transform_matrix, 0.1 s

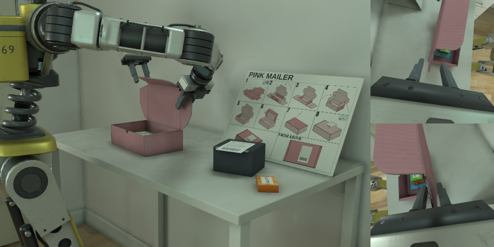R 486 -12 957, -9 65 -75, 99 11 -2, 26. L 460 249 1024, 3 -53 -85, -99 -11 3, 41. Base. Camera -233 -1221 1172, 51 84 -19, 86 -52 0
right matrix: -0.066 0.994 -0.085 0.486 0.751 0.106 0.651 -0.012 0.656 -0.021 -0.754 0.957; gripper: 0.026
left matrix: 0.109 -0.994 0.033 0.460 -0.841 -0.110 -0.530 0.249 0.530 0.030 -0.848 1.024; gripper: 0.041
base: 0.000 0.000 0.000

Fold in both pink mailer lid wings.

right matrix: -0.082 0.994 -0.079 0.488 0.819 0.112 0.563 -0.035 0.568 -0.018 -0.823 0.955
left matrix: 0.109 -0.994 0.033 0.457 -0.841 -0.110 -0.530 0.249 0.530 0.030 -0.848 0.975; gripper: 0.029
